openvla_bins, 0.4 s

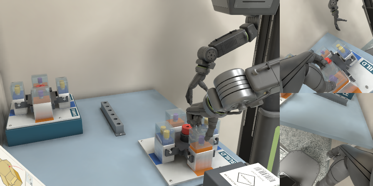R 274 28 1172, 39 92 12, -92 37 14, 81, tips 13 -10 103, 18 89 104, 3 90 105, -11 90 102, -24 88 86. L 167 105 702, -3 89 46, 34 44 -83, 35, tips 13 -15 104, 20 -63 106, 6 -63 105, -9 -36 47, -18 -35 43. Base. Camera 1287, 0 -93 -36

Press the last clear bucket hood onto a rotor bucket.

128 128 128 128 128 128 255 128 128 128 128 128 128 128 128 128 128 128 128 128 128 128 129 130 129 128 128 128 62 128 128 128 128 128 128 128 128 128 128 128 128 128 128 128 128 128 128
